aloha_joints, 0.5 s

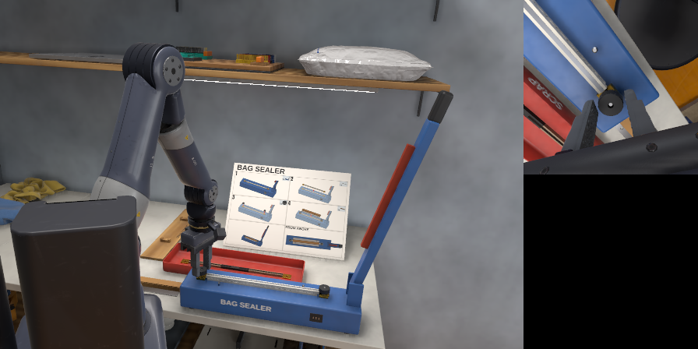R joints 46 30 118 0 32 -86, 272 -222 101, -1 0 -100, -65 76 1, 35. Torso joints 542. Base. Camera -655 -75 685, 90 -30 -32, -30 -95 5
[0.807, 0.530, 2.062, -0.005, 0.555, -1.509, 0.32, 0.542, 0.000, 0.000, 0.000]

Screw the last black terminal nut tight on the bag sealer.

[0.803, 0.529, 2.061, -0.013, 0.558, -2.189, 0.32, 0.542, 0.000, 0.000, 0.000]
